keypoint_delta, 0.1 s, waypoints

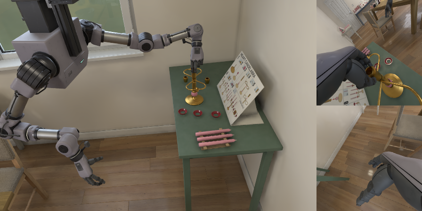R -380 963 739, 48 75 45, 6 48 -87, 96, tips 15 -12 123, 26 105 124, 5 106 125, -16 106 122, -40 102 103. L 143 792 1330, -1 100 0, 14 0 99, 30, tips 15 -23 124, 22 -69 125, 5 -68 125, -12 -43 56, -28 -40 50. Base. Camera 1033, -6 62 78, 99 10 0

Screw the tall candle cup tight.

R500499501501503499499502498t500500500i500500500r500500500 L500499500487500505513500495t500502500i500499500m500499500r500500500l500501501 B500500500
